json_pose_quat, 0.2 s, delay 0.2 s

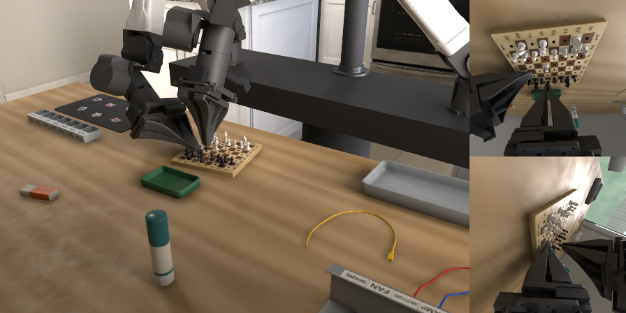R 397 -80 798, 12 85 -51, -14 53 84, 0. L 402 -40 824, 50 14 -85, -28 96 -1, 4. Camera 917 513 1159, -65 -62 -44, -68 74 -3
{"right": {"position": [0.397, -0.080, 0.798], "rotation": [0.086, -0.032, 0.869, 0.486], "gripper": 0.000}, "left": {"position": [0.402, -0.040, 0.824], "rotation": [0.268, -0.139, 0.953, 0.033], "gripper": 0.004}}

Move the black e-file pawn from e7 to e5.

{"right": {"rotation": [0.085, -0.032, 0.870, 0.485]}, "left": {"position": [0.384, -0.045, 0.817], "rotation": [0.264, -0.133, 0.955, 0.034], "gripper": 0.000}}
